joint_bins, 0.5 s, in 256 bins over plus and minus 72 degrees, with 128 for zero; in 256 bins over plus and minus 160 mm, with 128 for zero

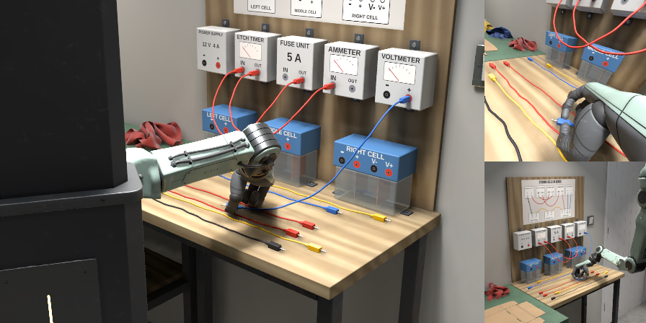R joints 73 6 88 38 -74 -32, 365 -397 1, 24 30 -93, 79 -61 1, 0, tips 22 42 128, 31 67 130, 8 52 86, -13 49 76. Torso joints 757. Base. Camera -955 -41 592, 91 -26 -33, -27 -96 0

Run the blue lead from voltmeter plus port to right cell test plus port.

129 127 143 120 122 147 0 129 129 128 128 127 128 128 128 122 128 129 124 128 128 128 128
